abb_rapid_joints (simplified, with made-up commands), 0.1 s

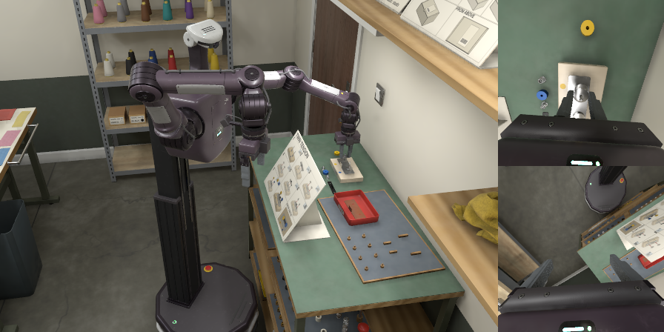R joints -1 146 17 104 -84 57 117, 396 -347 496, 0 0 -100, 0 100 0, 110. L joints 81 52 -106 46 -69 12 25, 533 523 77, 0 0 -100, 88 48 0, 28. Torso joints 844. Base. Camera 792 -1378 1238, -31 78 -55, 93 36 -1
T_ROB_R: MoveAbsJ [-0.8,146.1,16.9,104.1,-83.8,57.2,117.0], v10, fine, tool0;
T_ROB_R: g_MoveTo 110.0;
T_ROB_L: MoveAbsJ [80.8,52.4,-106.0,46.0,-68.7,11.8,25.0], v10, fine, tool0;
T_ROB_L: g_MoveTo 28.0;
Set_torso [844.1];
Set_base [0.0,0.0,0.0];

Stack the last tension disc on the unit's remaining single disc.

T_ROB_L: MoveAbsJ [80.8,52.0,-106.1,45.5,-68.7,11.9,25.0], v20, fine, tool0;
T_ROB_L: g_MoveTo 17.0;
Set_base [0.0,-0.1,0.0];
